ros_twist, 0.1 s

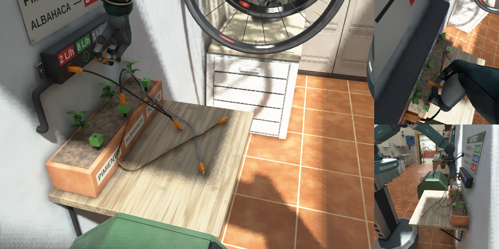R 727 108 258, 27 60 -75, -6 -77 -64, 1, tips 18 34 107, 19 55 108, 7 45 63. Base. Camera 218 724 619, 34 -74 -58, -91 -41 -2

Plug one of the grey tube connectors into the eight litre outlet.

twist: {linear: {x: 0.024, y: 0.015, z: 0.020}, angular: {x: 0.00, y: 0.00, z: 0.00}}
gripper: {position: 0.001}
thumb: {thumb_x: 0.000, thumb_y: 0.000, thumb_z: 0.000}
index: {index_x: 0.000, index_y: 0.000, index_z: 0.000}
middle: {middle_x: 0.000, middle_y: 0.000, middle_z: 0.000}
cmd_vel: {linear: {x: 0.000, y: 0.000}, angular: {z: 0.00}}
